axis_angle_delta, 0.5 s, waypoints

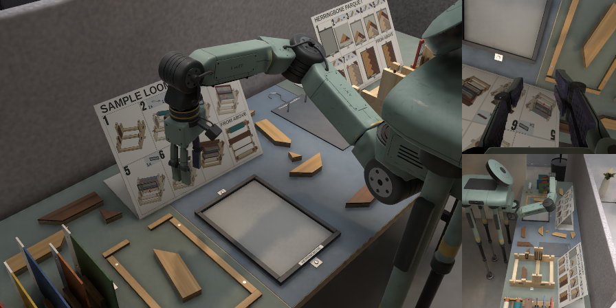R 571 313 987, -1 -1 -100, -28 96 0, 49. Base. Camera -103 809 1677, 58 -54 -62, -68 -73 0

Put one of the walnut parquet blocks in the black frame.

position: 9.9 14.1 -7.2; rotation: 0.04 -0.02 1.00 15.5
base: 0.0 0.0 0.0
